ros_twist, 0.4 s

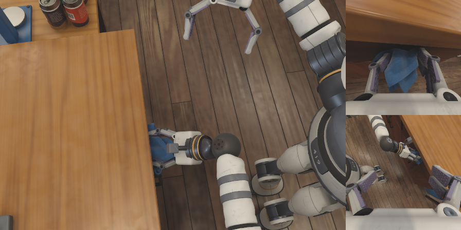R 344 -218 1158, 27 50 -82, 90 -43 3, 120. L 512 -98 868, 74 -29 -61, -12 -95 30, 69. Camera 502 186 1769, -6 -39 -92, -99 15 0

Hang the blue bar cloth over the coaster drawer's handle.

right_twist: {linear: {x: 0.000, y: 0.000, z: 0.000}, angular: {x: 0.00, y: 0.00, z: 0.00}}
right_gripper: {position: 0.120}
left_twist: {linear: {x: -0.007, y: -0.001, z: 0.010}, angular: {x: 0.00, y: -0.01, z: -0.01}}
left_gripper: {position: 0.119}
